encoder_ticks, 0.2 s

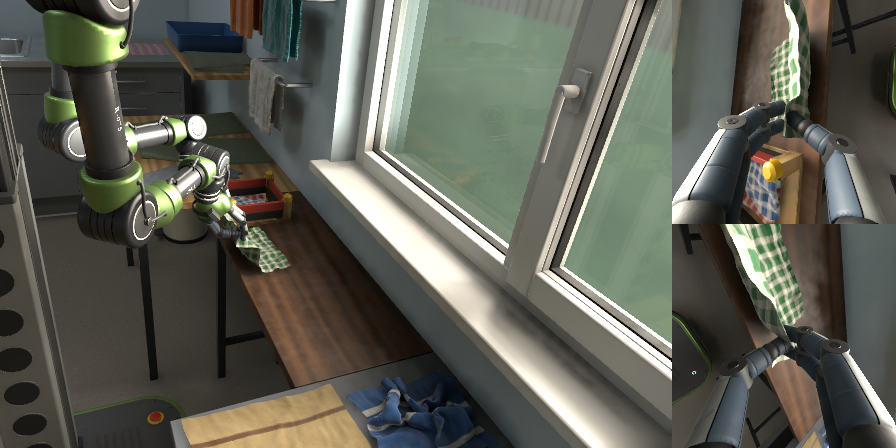R joints -52 -2 93 7 -86 58, 391 93 117, 61 5 -79, 78 -19 59, 0, tips 0 -1 144, 12 3 146, -12 3 148. L joints 31 -15 102 18 -102 -49, 391 252 118, 56 -50 -66, -77 0 -64, 0, tips 0 10 146, 12 -6 147, -12 -5 148. Torso joints 779. Base. Camera 63 -1060 822, 41 78 -48, 91 -41 10
1462,2027,3110,2131,1073,2707,0,0,-1,144,12,3,146,-12,3,148,2398,1877,3207,2248,893,1492,0,0,10,146,12,-6,147,-12,-5,148,779,0,0,2048

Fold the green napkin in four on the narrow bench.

1473,2034,3117,2130,1063,2703,0,0,27,125,12,-20,132,-12,-24,131,2392,1887,3211,2256,886,1501,0,0,-22,125,12,22,132,-12,24,131,779,0,0,2048
